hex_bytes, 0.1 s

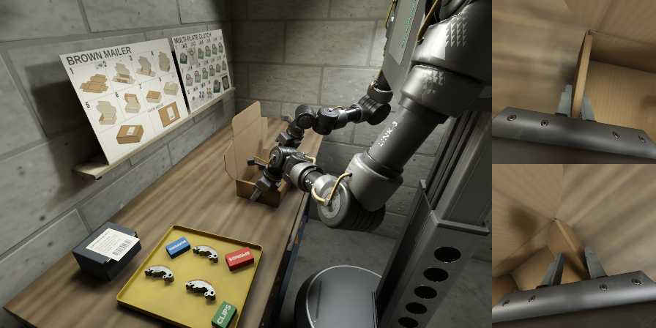R 126 533 944, -41 89 20, 73 18 66, 40. L 19 583 729, -44 88 19, 46 4 89, 11. Base. Camera 604, -1 52 85, 100 3 0

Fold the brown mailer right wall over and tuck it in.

7DF81084380B820728B6A800800800800800800EA17FF8007FD
